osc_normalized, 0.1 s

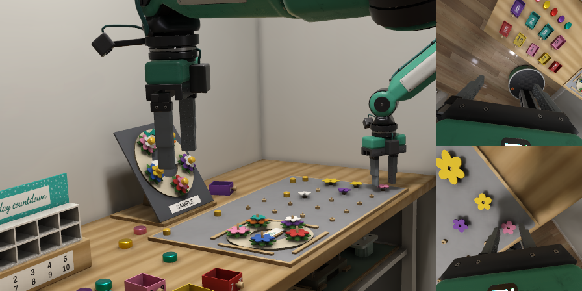R 162 -608 37, 0 0 -100, -81 -58 0, 43. L 467 362 310, 0 0 -100, 0 -100 0, 110. Base. Camera 236 1246 483, 19 -96 -18, -98 -19 -4

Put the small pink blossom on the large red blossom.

[0.002, 0.003, -0.009, 0.000, 0.000, 0.000, 0.22, 0.000, 0.000, 0.000, 0.000, 0.000, 0.000, -1.00, 0.000, 0.000, 0.000]
